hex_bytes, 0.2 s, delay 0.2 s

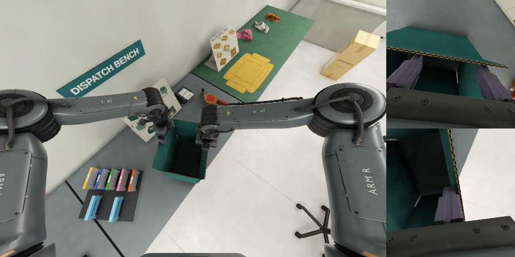R 62 649 211, 0 100 0, 99 0 -16, 0. L -144 649 286, 0 100 0, 16 0 99, 94. Base. Head 0 64. Camera 967, 0 90 44, 100 0 0

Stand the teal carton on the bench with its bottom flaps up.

7D87C86B68207FC801FFB7D68176C3800800800000800800800800800
